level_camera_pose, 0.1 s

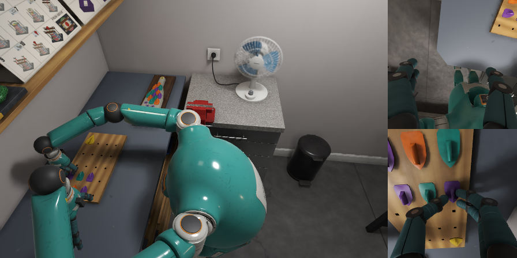R -608 961 633, 0 99 11, -99 -1 14, 14, tips 0 -16 145, 12 14 146, -12 15 147. L -353 719 298, 0 100 0, -2 0 100, 126, tips 0 75 145, 12 -74 147, -12 -74 147. Base. Camera 1002, -1 73 69, 100 2 0
R348740408500599511401499514014t500500500i500500500m500500500 L412680325500600500498500600126t500500500i500500500m500500500 B500500500

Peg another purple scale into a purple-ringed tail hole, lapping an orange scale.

R348740408500599511401499514012t500502500i500498500m500498500
